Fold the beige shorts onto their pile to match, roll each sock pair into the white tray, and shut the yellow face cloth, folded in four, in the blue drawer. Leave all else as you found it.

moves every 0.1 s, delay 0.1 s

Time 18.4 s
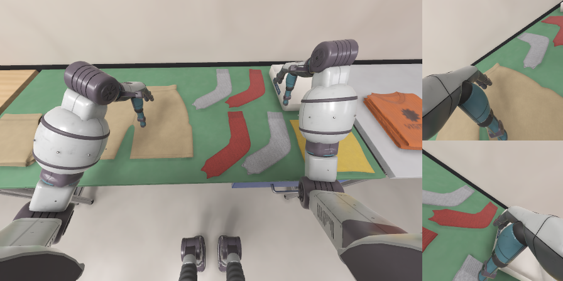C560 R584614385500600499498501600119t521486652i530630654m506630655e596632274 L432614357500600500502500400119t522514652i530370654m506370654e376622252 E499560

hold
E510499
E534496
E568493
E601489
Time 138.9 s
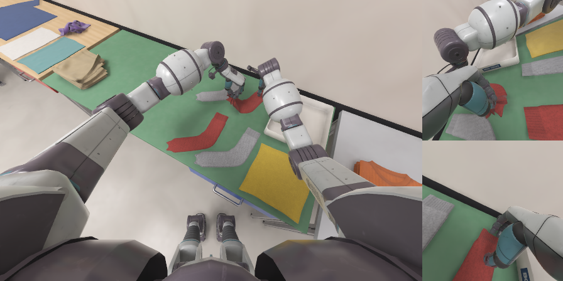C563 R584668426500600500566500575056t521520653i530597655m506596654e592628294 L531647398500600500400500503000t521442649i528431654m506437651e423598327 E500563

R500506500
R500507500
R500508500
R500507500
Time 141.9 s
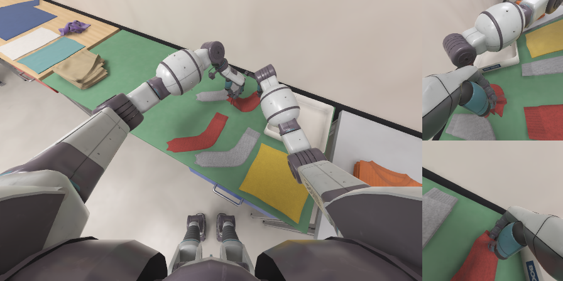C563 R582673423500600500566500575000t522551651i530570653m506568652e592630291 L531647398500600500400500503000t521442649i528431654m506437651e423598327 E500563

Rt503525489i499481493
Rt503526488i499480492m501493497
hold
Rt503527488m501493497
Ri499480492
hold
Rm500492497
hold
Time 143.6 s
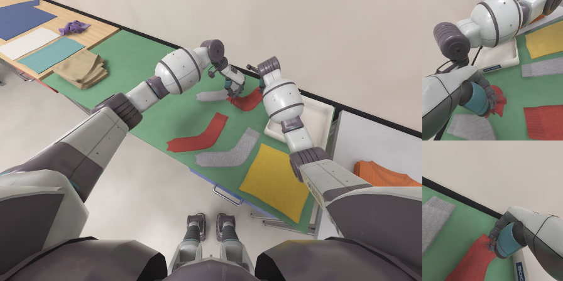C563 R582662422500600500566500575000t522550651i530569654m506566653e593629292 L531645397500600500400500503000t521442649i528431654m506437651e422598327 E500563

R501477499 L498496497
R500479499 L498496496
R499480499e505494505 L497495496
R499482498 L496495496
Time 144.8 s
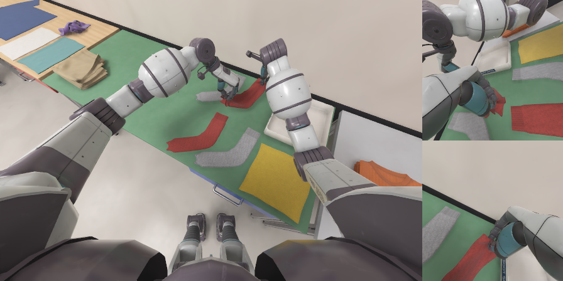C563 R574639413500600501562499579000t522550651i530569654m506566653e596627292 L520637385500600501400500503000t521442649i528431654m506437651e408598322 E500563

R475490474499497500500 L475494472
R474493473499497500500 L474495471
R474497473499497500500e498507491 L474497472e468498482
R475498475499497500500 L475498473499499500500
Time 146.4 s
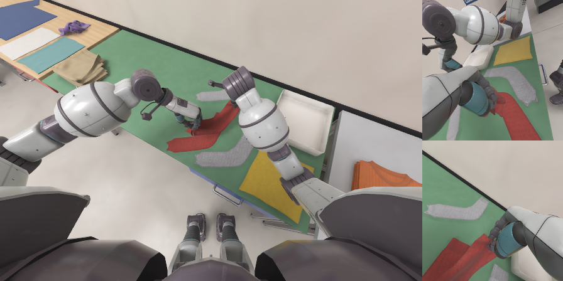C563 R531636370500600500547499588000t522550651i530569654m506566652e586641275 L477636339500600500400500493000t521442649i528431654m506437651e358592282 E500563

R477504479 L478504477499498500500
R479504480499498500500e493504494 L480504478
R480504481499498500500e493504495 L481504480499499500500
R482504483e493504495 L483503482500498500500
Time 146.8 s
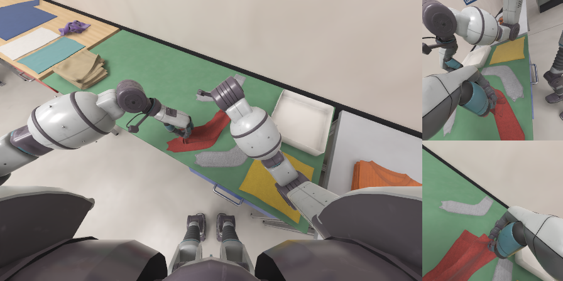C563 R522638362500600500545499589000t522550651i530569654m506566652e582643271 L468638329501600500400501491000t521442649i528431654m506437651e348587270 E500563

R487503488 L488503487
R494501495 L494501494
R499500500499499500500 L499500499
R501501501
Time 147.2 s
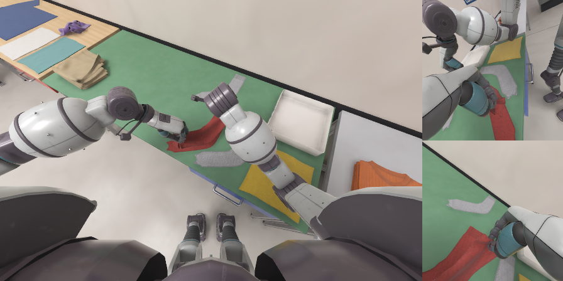C563 R517639358500600501544499590000t522550651i530569654m506566652e580644270 L464638325501600500401501489000t521442649i528431654m506437651e344582264 E500563

hold
hold
hold
hold
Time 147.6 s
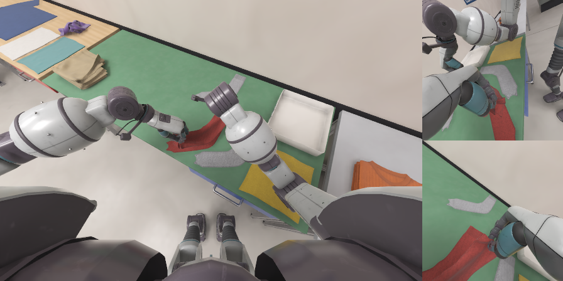C563 R517639357500600500543500590000t522550651i530569654m506566652e580644270 L464638324500600500401500489000t521442649i528431654m506437651e343582263 E500563

hold
Re505498503
Re518490512
Re528483520
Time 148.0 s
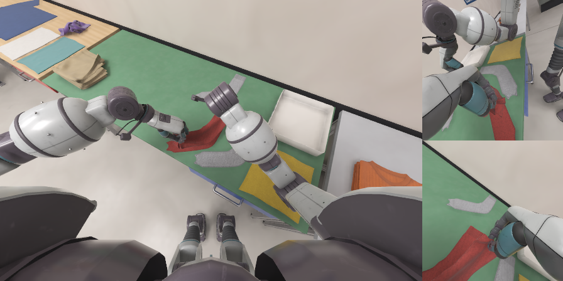C563 R517639357500600500543500590000t522550651i530569654m506566652e581644270 L464638324500600500401500489000t521442649i528431654m506437651e343582263 E500563

Re532479523
R500501500500500501500e531478523
Re529476524
Re527475524
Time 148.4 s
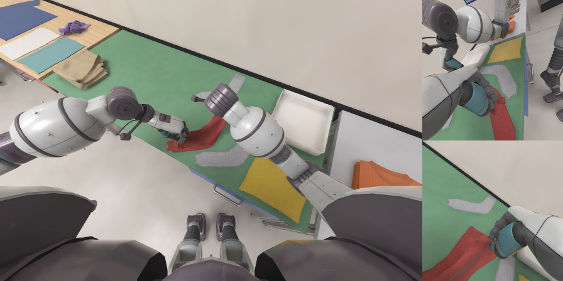C563 R517639357501600501544499590000t522550651i530569654m506566652e593636279 L464638324500600500401500489000t521442649i528431654m506437651e343582263 E500563

Re525474524
Re518480517
hold
hold
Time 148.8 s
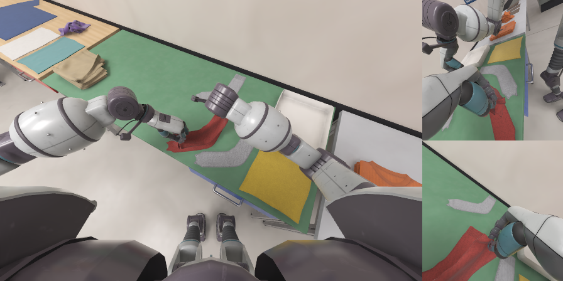C563 R517639357500600501544499590000t522550651i530569654m506566652e603626288 L464638324500600500401500489000t521442649i528431654m506437651e343582263 E500563

hold
hold
hold
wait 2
R501504499 L501504499
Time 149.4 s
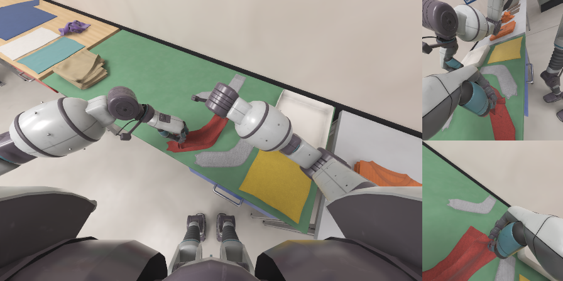C563 R517639357500600500544500590000t522550651i530569654m506566652e603626288 L464638324500600500401500489000t521442649i528431654m506437651e343582263 E500563

R503508498 L501508497
R504511498 L502511496
R504512499 L502512497
R503513499 L501514498
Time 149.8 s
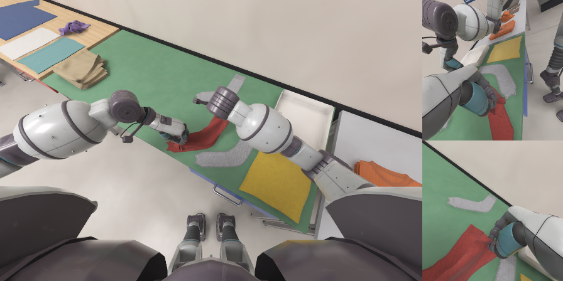C563 R518642357500600500543500590000t522550651i530569654m506566652e604627286 L465642323501600500401501489000t521442649i528431654m506437651e344583263 E500563

R502515499 L501514498
R502515499e505500494 L500514499
R501515500 L500515500
R500514502 L500515501
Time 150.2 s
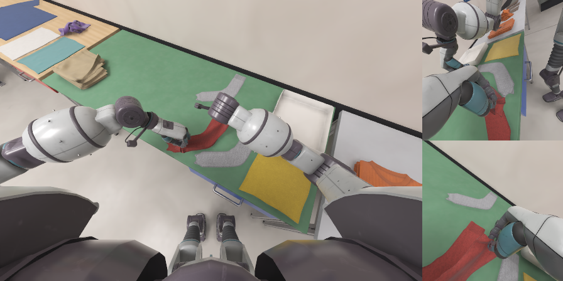C563 R519648357500600500544500590000t522550651i530569654m506566652e606628283 L465648323500600500401500489000t521442649i528431654m506437651e344585262 E500563

R500515504 L499515502
R499514509 L496514506
R497513513 L495514508
R496513515 L494514510e501501503
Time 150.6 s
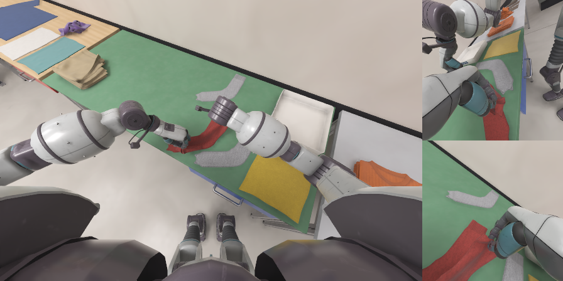C563 R519654359500600500544500590000t522550651i530569654m506566652e606628282 L464654325500600500401500489000t521442649i528431654m506437651e345587262 E500563

R495513515 L492515512
R494513514 L492514512
R493512512e493500505 L493513511
R493513508e494500503 L494513509
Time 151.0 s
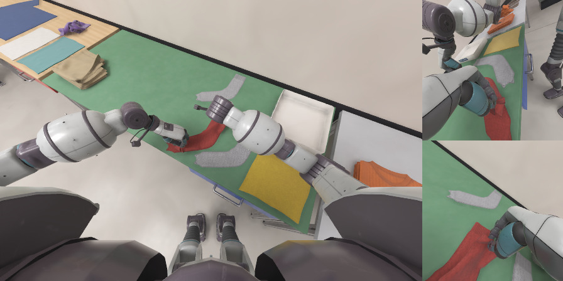C563 R517660365500600500544500590000t522550651i530569654m506566652e603629283 L461660329500600500401500489000t521442649i528431654m506437651e346588262 E500563

R493513505 L495513508
R493514503 L496513507
R493513503 L496513506
R493512502 L496512506
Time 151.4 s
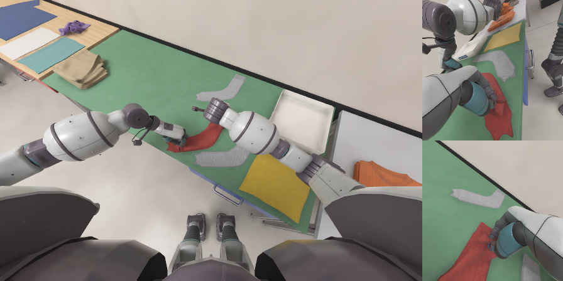C563 R514666367500600500543500590000t522550651i530569654m506566652e600630284 L459665333501600500401501489000t521442649i528431654m506437651e347590263 E500563

R494511502 L497511505
R494510501 L497509505
R495508501 L498508504
R497505500
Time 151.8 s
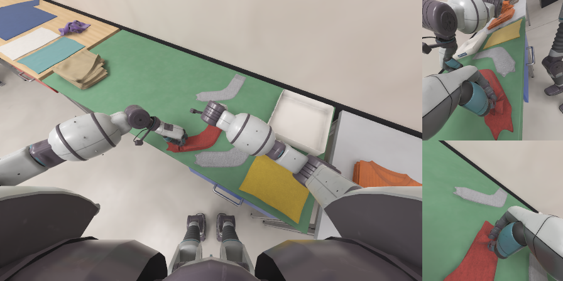C563 R511670368500600500544500590000t522550651i530569654m506566652e598632284 L458669335500600500401500489000t521442649i528431654m506437651e348592263 E500563

Lm500504498
hold
hold
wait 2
R500500501t503525489i499482492m501495497 L498500500t504483492i501518493m500503499
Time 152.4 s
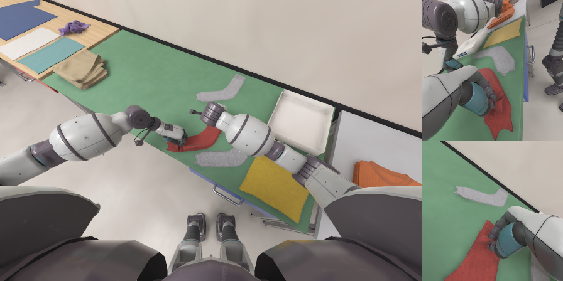C563 R511671368500600500544500590000t522550651i530569654m506566652e597632284 L457670335500600500401500489000t521442649i528431654m506437651e349592263 E500563

R501500502t501512496i500491497m500501500 L497500500t502496498i501509496m500497501
R501500503t500497501i500502500m500507502 L496501500t501511503i501498500m500490503
R501501503t499494502i501503501m500506502 L497501500t500513504i500498501m500492503
R501501503t499490502i500507501m500508502 L497500500t500514504i500494501m500491502
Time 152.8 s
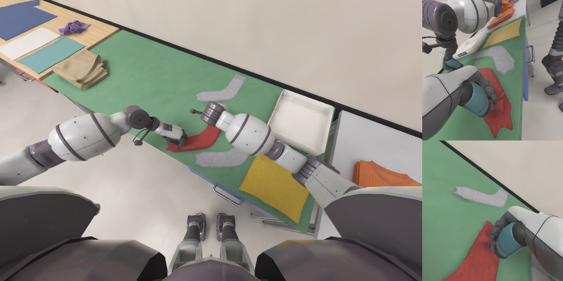C563 R511671369500600500544500590001t522549652i530570654m506570654e597632284 L456670335500600500401500489000t522447650i530430654m506431653e348592263 E500563

R502500503t499493501i500503500m500502500 L497500500t500508502i500497501m500497501
R502500503t500494500i500504500m500504500 L497500499t500507500i500495500m500495500
R501500503t501500500i500501500m499500500 L497501499t500502500i500499500m500499500
R501500503t500497500i500503500m500504500 L497500500t500504500i500496500m500496500
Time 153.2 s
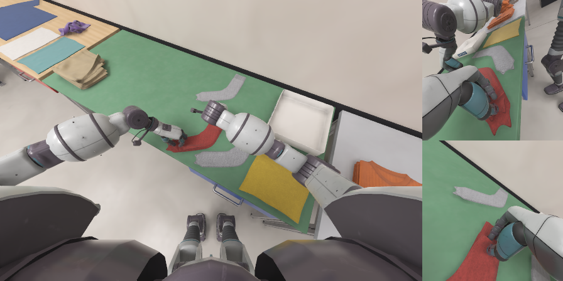C563 R512671370500600500544500590015t521540653i530575655m506575654e597632284 L455670335500600500401500489014t521459653i530425655m506425654e348591262 E500563

R501500503t500499500m500502500 L496500500t500502500i500498500m500498500
R501500503t500496500i500505500m500505500 L497500500t500505500i500495500m500495500
R501500503t500499500i500501500m500501500 L497501500t500501500i500499500m500499500
R501500502t500496500i500504500m500503500e502497503 L497501500t500504500i500496500m500496500
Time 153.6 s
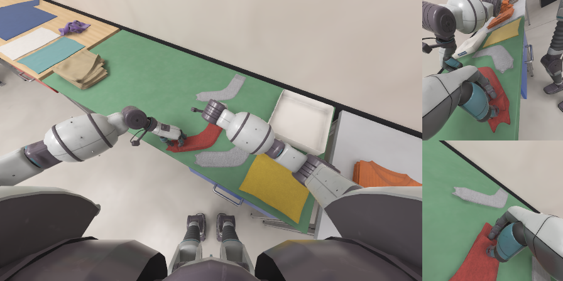C563 R512671371500600500544500590021t521537653i530579655m506579654e597631285 L454671335500600500401500489022t521463653i530421655m506421654e347590262 E500563

R502500502t500499500i500501500m500501500 L497500500t500502500i500498500m500498500
R502500503t500496500i500504500m500504500 L497500499t500505500i500495500m500495500
R501501503t500499500i500501500m500501500 L497500499t500507500i499491500m500493500
R501500503t500496500i500504500m500504500 Lt500510500i500490500m500491500
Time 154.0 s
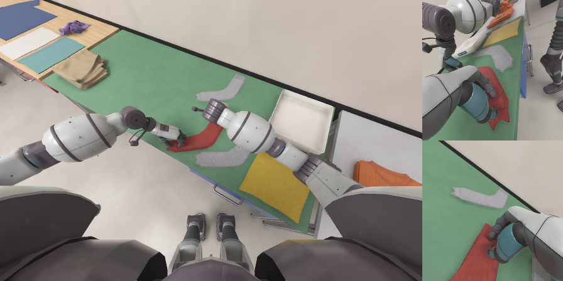C563 R513671372500600500543500590027t521534653i530582654m506582654e598631285 L452671335500600500401500489030t521467653i530417655m506417654e346590261 E500563

R501500503t500498500i500501500m500501500 Lt500507500i500491500
R502500503t500495500i500504500m500504500 Li500497500
R502501503t500499500i500501500m500501500
Rt501496500i500504500m500504500 Li500501500
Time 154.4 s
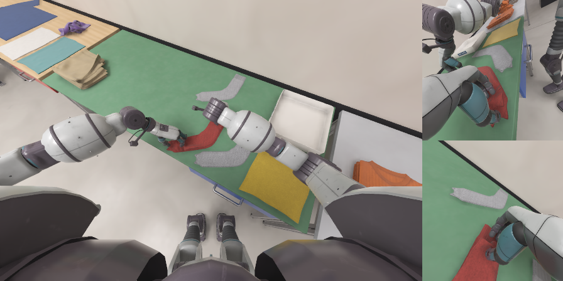C563 R513671374500600500544500590034t521530653i530585654m506585654e598630286 L452671335500600500401500489046t521475653i530408655m506409654e346589261 E500563

R501501502t501494500i500506500m500506500 Li500501500
Rt500489500i500509500m500509500
R500500501t500486499i500511500m500511500
Rt500486499
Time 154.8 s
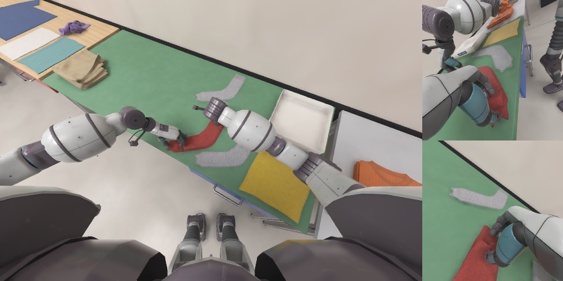C563 R514671374500600500544500590050t521523653i530593655m506593654e598630286 L452671335500600500401500489046t521475653i530409655m506409654e346589261 E500563

Rt500490499
Rt500499500
Rt500504501
hold
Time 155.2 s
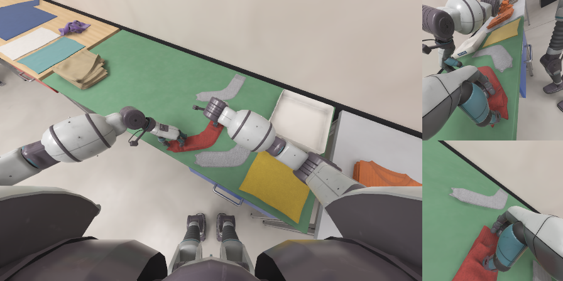C563 R514671374500600500544500590065t521513653i530599654m505599654e598630286 L452671335500600500401500489046t521475653i530409655m506409654e346589261 E500563

hold
hold
R500499500
hold
hold
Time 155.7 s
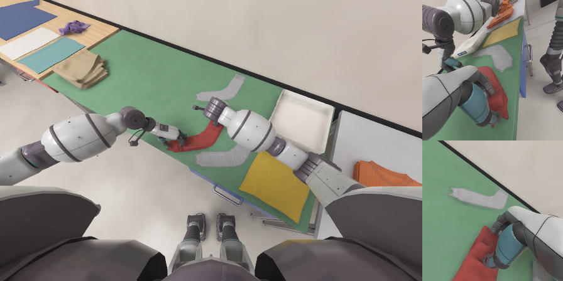C563 R514671374500600500544500590062t521516653i530599654m505599654e598630286 L452671335500600500401500489046t521475653i530409655m506409654e346589261 E500563

hold
R500487499 L500501500
R500473499 L500502500500500499500
R500466500e502492512 L500503500500500497500
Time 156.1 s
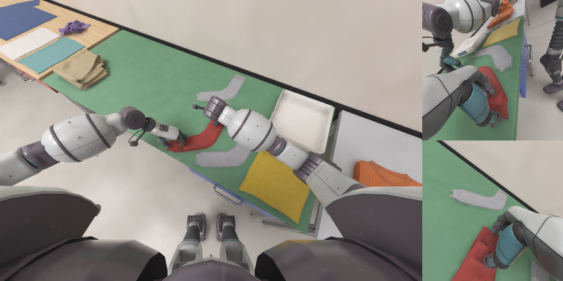C563 R514668374500600500544500590062t521516653i530599654m505599654e598630286 L452671335501600500401501489046t521475653i530409655m506409654e346589261 E500563

R501469500499499500500 L500503500500500497500
R505471500499498500500 L500503500500500497500
R511473498500496500500 L501503500t500498500i500502500m500501500
R521475496500495499500 L502503500500500499500m500500501
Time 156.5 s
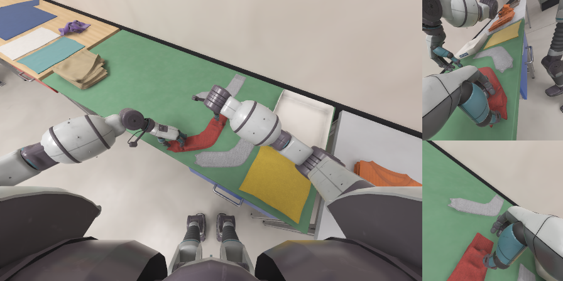C563 R515655374500600500542500591062t521516653i530599654m505599654e599627290 L453671335505600500401505489046t521475653i530409655m506409654e346590260 E500563

R529476495500495499500 L503503500t501490499i500506499m500502500
R538477494499495500500e538483491 L503503501t500497500i500502500m500502500
R544478492499495500500e545479485 L503503501t500496500i500504500m500505500
R550479491500495500500e550476479 L503503500t500498500i500503500
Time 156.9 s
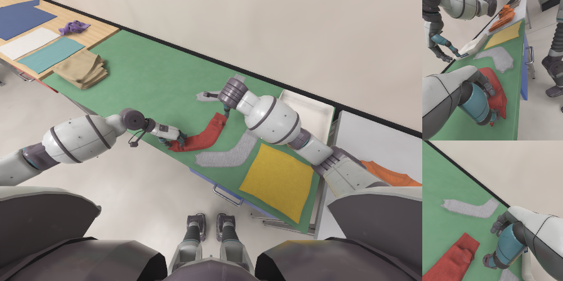C563 R528645371500600500535500594062t521516653i530599654m505599654e611622288 L453671335505600500401505489037t521470653i530413654m506412654e346590260 E500563

R552481490500495500500t500501500i500498500m500498500e551474475 L504503500i500504500m500504500
R553483490499494500500t500502500m500499500 L504503500t500497500i500504500m500505500
R551483492499494501500t501511499i500493500m500496500 L504503500t500496500i500504500
R549484493500495501500t500502500i500499500m500498500 L503504500i500504500m500504500
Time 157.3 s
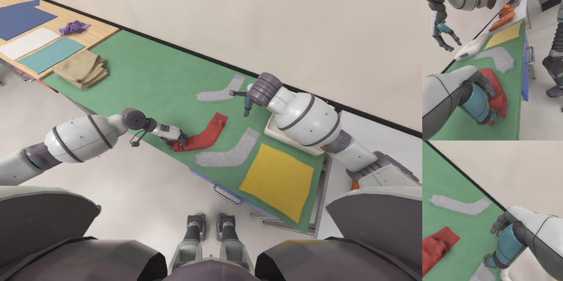C563 R549637367501600500527500596059t522518653i530597655m506598654e632611278 L455671335505600500401505490030t521468653i530419654m506418654e347591261 E500563

R547485492500495500500t500506499i500496499m500497499 L503504500t500496500i500504500m500504500
R547485493500495500500t499497500i500502500m500501500e541461471 L503504500t500493500m500504500
R547485493499495500500m500501500e539457470 L503504500t500497500i500503500m500504500
R547487494499495500500e537454468 L503504500t500497501i500503501m500504501
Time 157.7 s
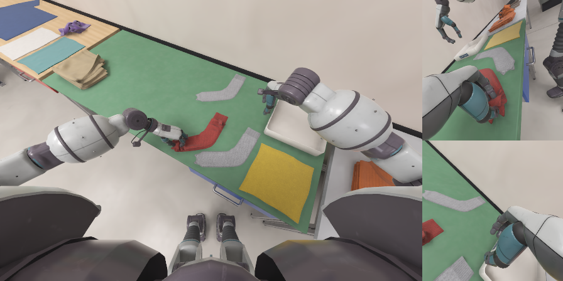C563 R569630364500600500519500598052t522522653i530594654m506596654e649597265 L456671335505600500401505489019t521463653i530423654m506423654e348592261 E500563

R547487494500495500500 L503505500t501497501i500503501m500504501
R546489493500495500500 L503505500t500496500i500504500m500504500
R545489493500495501500 L503506500t500494500i500505500m500505500
R544491494500495501500 Lt500494500i500505500m500505500
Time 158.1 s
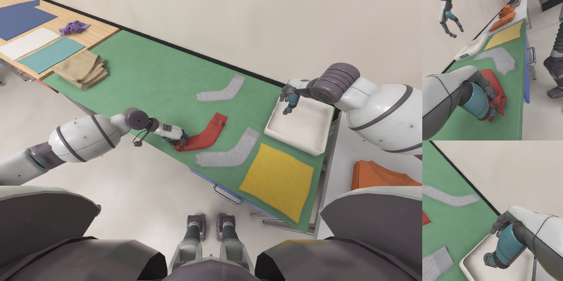C563 R588626361501600500512500599055t521520653i530596655m506596654e663577252 L457672336505600500401505489011t521460653i530429654m506429654e348592262 E500563

R543492495500496500500 Lt501495500i500504500m500504500
R541493495500496500500 Lt501494500i500505500m500505500
R539494496500496500500 Lt501493499i500505500m500505500
R536495496500497501500 Lt501498499i500503500m500505500
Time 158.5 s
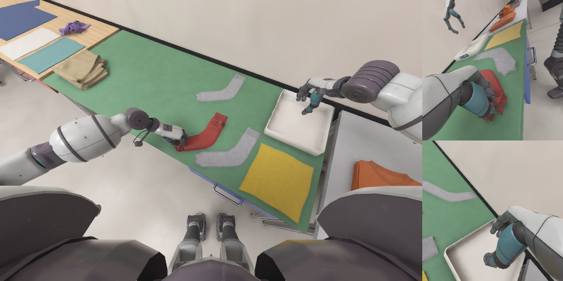C563 R606622358501600500505500600055t521520653i530596655m506596654e671554240 L458671336505600500401505489002t521456654i530433655m506434654e348593262 E500563

R533497496500497501500 Lt501494499i500504499m500501500
R530497497500497500500 Lt502481494i500512495m500504497
R525498497500497500500 Lt504469489i499519492m501508496
R515498499 Lt505463484i499524489m501510495
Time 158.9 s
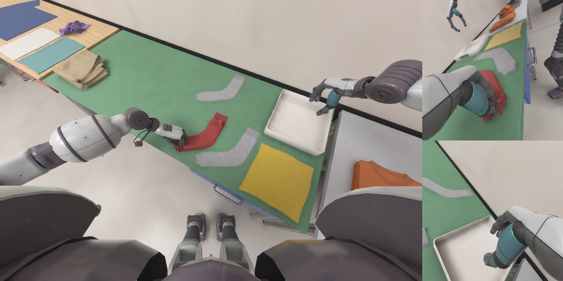C563 R619621357500600500500500600055t521520653i530596655m506596654e673534235 L458671336506600500401506489000t521454654i530435655m506437654e348593262 E500563

Lm501510495
Li500524489
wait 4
R500501501
hold
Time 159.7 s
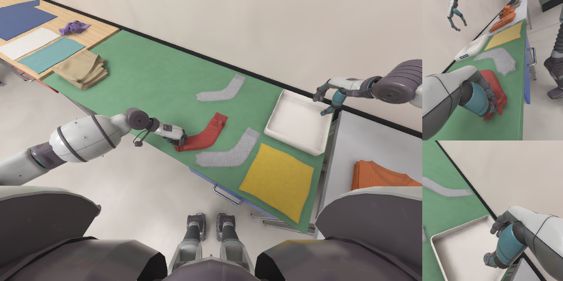C563 R622621356500600500500500600055t521520653i530596655m506596654e673529233 L458671336506600500401506489000t520454654i529435655m506437654e348593262 E500563

hold
hold
L499503500500500502500
L500500500500500505500
L502497501499500506500
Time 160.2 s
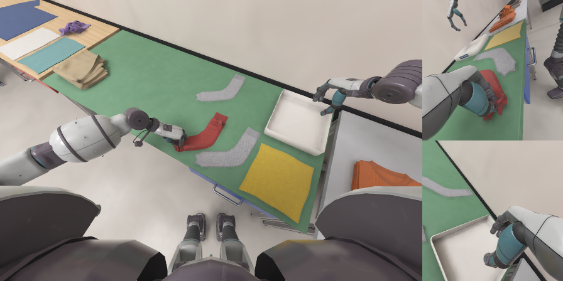C563 R622621356500600500500500600055t521520653i530596655m506596654e673529233 L458671335505600500401505490000t520454654i529435655m506437654e348593262 E500563

L503494501499500507500
L505492500499500508500
L505491500499500509500
L506491501499500509500
